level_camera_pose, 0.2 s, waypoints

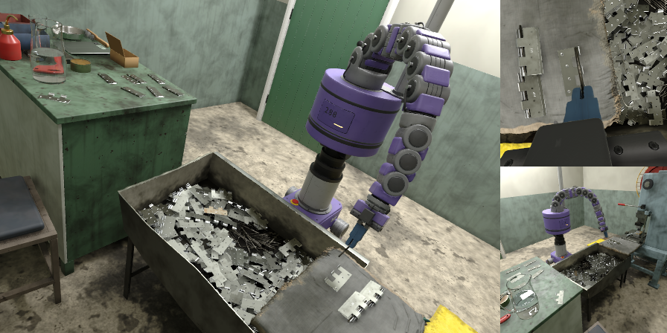R 466 622 744, -28 91 -30, -74 -1 67, 3. Base. Camera 1344, 13 50 86, 97 -24 0
R616655436472591470426499567003 B500500500

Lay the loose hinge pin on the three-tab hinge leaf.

R616659435472591469426499567000
